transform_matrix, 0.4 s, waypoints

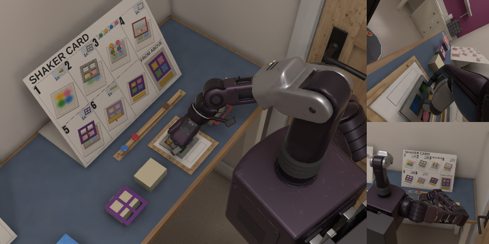R 427 -48 15, 30 9 -95, -27 96 1, 7, tips 15 25 91, 15 52 92, 5 37 56, -8 35 50, -18 34 45. Base. Camera -141 367 1150, 45 -34 -82, -60 -80 0
matrix: -0.916 -0.266 0.301 0.427 -0.249 0.964 0.092 -0.048 -0.314 0.010 -0.949 0.015; gripper: 0.007; thumb: 0.015 0.025 0.091; index: 0.015 0.052 0.092; middle: 0.005 0.037 0.056; ring: -0.008 0.035 0.050; little: -0.018 0.034 0.045
base: 0.000 0.000 0.000

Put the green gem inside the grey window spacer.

matrix: -0.916 -0.267 0.298 0.426 -0.250 0.964 0.095 -0.048 -0.312 0.012 -0.950 0.011; gripper: 0.003; thumb: 0.015 0.027 0.090; index: 0.015 0.050 0.091; little: -0.018 0.034 0.046
